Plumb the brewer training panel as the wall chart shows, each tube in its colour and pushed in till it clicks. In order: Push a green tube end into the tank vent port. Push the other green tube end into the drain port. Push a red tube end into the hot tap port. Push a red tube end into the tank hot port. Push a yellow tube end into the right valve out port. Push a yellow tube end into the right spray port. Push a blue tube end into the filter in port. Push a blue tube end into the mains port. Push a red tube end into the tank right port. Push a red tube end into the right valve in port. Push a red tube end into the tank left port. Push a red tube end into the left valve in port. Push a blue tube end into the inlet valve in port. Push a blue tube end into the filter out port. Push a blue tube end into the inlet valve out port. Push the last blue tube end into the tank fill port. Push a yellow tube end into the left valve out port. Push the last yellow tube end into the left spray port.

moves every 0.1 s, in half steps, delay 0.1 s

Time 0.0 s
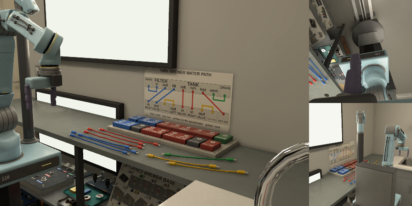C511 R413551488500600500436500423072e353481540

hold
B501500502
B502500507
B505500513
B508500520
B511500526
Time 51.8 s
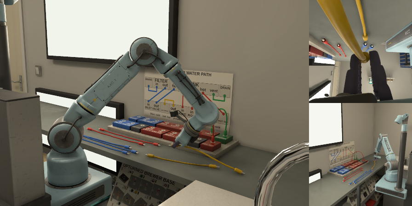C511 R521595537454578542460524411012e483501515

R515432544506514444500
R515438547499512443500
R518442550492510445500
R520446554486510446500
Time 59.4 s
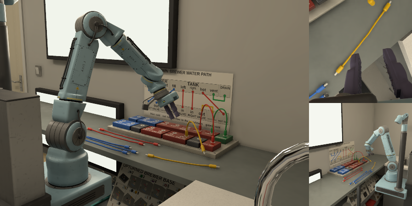C511 R520576548546586479555454430031e438483528

R513510430481450516500
R525522432481452513500
R536536446484456510500
R543544466487460509500
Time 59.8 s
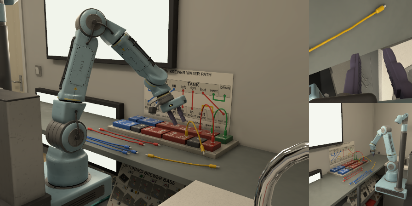C511 R524580534544588483579453461031e443483524

R538540490491472508500
R527530505495484503500
R513514509497492500500
hold
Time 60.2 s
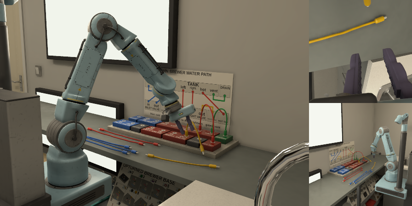C511 R531587533543589485586455476031e451486527

hold
R498500499
hold
hold
hold
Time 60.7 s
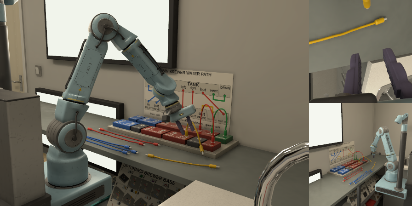C511 R530587533543589485586455476031e451486527

R508514499
R520530499
R531542501
R536542502
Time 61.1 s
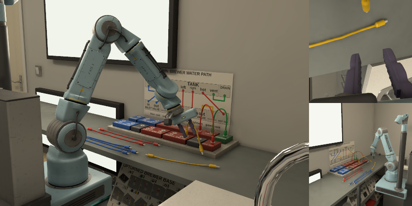C511 R534592533543589485586455476031e456489530

R537544509
R535544514
R533542520
R529540525
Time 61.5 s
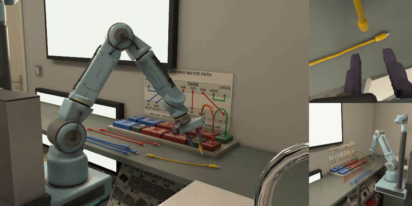C511 R542602536543589485586455476031e466495536

R525534527
R520526525
R514516517
R509508511501500498470
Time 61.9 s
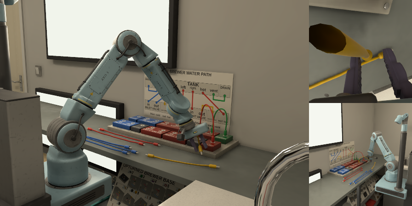C511 R547608541543589485586455476031e472501541

R502504504
hold
R500500500
hold
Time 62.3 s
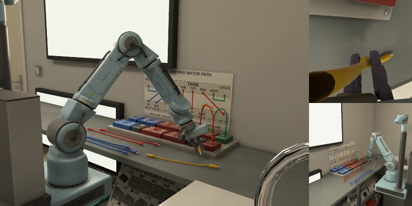C511 R547608541543589486586454476013e472501542

hold
R500496500
R500482503
R502464510503500500500
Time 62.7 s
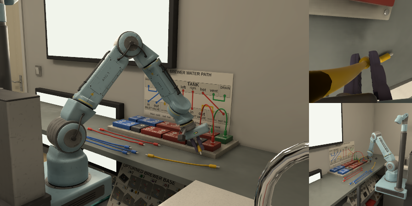C511 R547607542543589486586454476012e471500541

R502444525516500500500
R505430544530502502500
R505430555540502503500
R508442565544502504500
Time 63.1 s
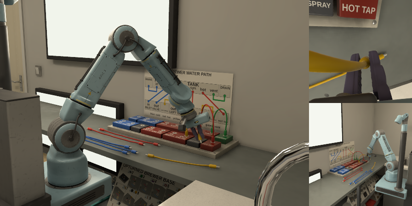C511 R548593550542591502586461466012e468494528

R509458572547502506500
R510474574547504506500
R510492580547504509500
R507512580545504512500
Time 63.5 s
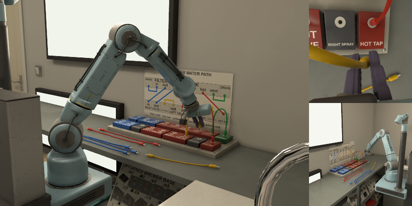C511 R550587566538587532586479454012e474495516

R511532570538506514500
R508546555529506515500
R504546535519502511500
R501534514508500507500
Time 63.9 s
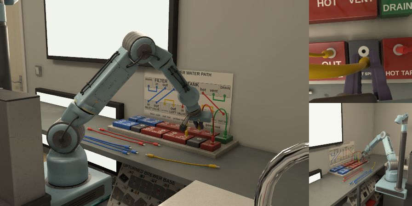C511 R552595578531581549586498448012e487504510

R499520504503500503500
R500508503
hold
hold
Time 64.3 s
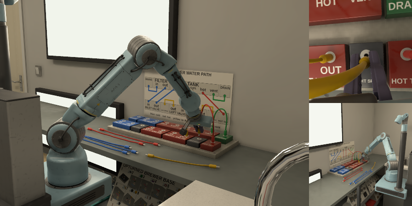C511 R552597579531581551586500448012e489506510

R502510504505500497500
R502518507511500494500
R503518503
R502512501
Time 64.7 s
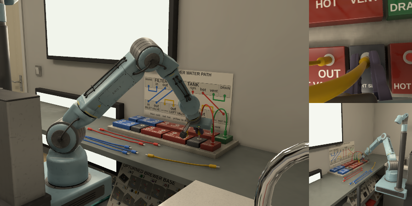C511 R552600579533577554586500448012e492509506

R500512503
R500516500
R500518500
R500524500
